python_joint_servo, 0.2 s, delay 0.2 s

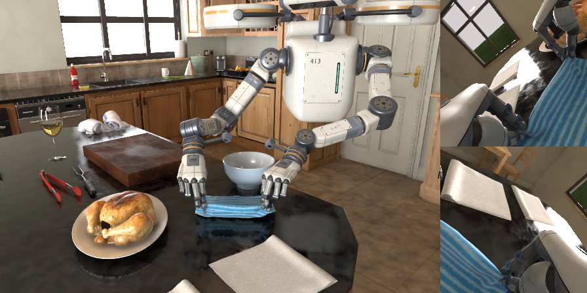R joints 14 37 10 80 50 -62 -23, 501 -391 58, 11 3 -99, 99 11 11, 0, tips 17 40 124, 25 50 126, 8 49 126, -10 43 56, -22 42 50. L joints 59 -5 -93 64 5 -40 71, 504 -205 58, 30 -22 -93, -76 53 -37, 0, tips 14 -39 125, 24 -48 125, 7 -50 126, -10 -43 56, -22 -42 51. Torso joints 718. Camera 1382 -249 511, -95 -9 -31, -9 100 -2
right.servo_j([0.249, 0.639, 0.176, 1.391, 0.868, -1.076, -0.408])
right.gripper.move(0.000)
right.move_thumb(0.017, 0.040, 0.124)
right.move_index(0.025, 0.050, 0.126)
right.move_middle(0.008, 0.049, 0.126)
right.move_ring(-0.010, 0.043, 0.056)
right.move_little(-0.022, 0.042, 0.050)
left.servo_j([1.024, -0.090, -1.624, 1.124, 0.095, -0.694, 1.244])
left.gripper.move(0.000)
left.move_thumb(0.014, -0.039, 0.125)
left.move_index(0.024, -0.048, 0.125)
left.move_middle(0.007, -0.050, 0.126)
left.move_ring(-0.010, -0.043, 0.056)
left.move_little(-0.022, -0.042, 0.051)
torso.move(0.718)

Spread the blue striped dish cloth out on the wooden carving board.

right.servo_j([0.442, 0.581, 0.069, 1.116, 0.809, -0.993, -0.471])
right.move_thumb(0.018, 0.062, 0.115)
right.move_index(0.020, 0.037, 0.120)
right.move_middle(0.005, 0.038, 0.119)
right.move_ring(-0.011, 0.042, 0.056)
right.move_little(-0.021, 0.042, 0.051)
left.servo_j([0.952, -0.176, -1.571, 0.787, -0.102, -0.392, 1.318])
left.move_thumb(0.017, -0.062, 0.115)
left.move_index(0.020, -0.038, 0.120)
left.move_middle(0.005, -0.038, 0.119)
left.move_little(-0.021, -0.041, 0.051)
